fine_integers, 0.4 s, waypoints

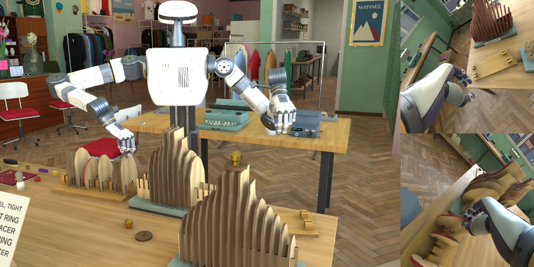R 413 -179 181, 0 0 -100, 24 97 0, 2, tips 15 41 124, 21 59 125, 4 58 124, -10 40 67, -22 39 60. L 440 440 293, 0 0 -100, -98 -17 0, 23, tips 15 -28 124, 23 -66 126, 6 -66 125, -10 -40 66, -21 -39 59. Base. Camera 1792 227 637, -96 -7 -26, -7 100 -1
41317,-17933,18054,-3861,-31157,-68,210,1539,4111,12383,2096,5869,12522,358,5771,12448,-980,4018,6653,-2166,3924,5986,44006,43966,29264,24047,-20186,5,2268,1476,-2796,12450,2340,-6559,12568,608,-6570,12506,-1000,-4018,6587,-2135,-3931,5913,0,0,0

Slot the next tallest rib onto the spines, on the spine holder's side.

41329,-17940,20470,-3990,-31167,-91,52,1479,4854,12110,2160,5606,12416,424,5405,12283,-982,4020,6661,-2055,3853,5968,43969,43955,29316,23878,-20303,25,2286,1484,-2700,12456,2274,-6573,12565,611,-6576,12503,-1048,-3981,6672,-2109,-3931,5897,-5,-5,0
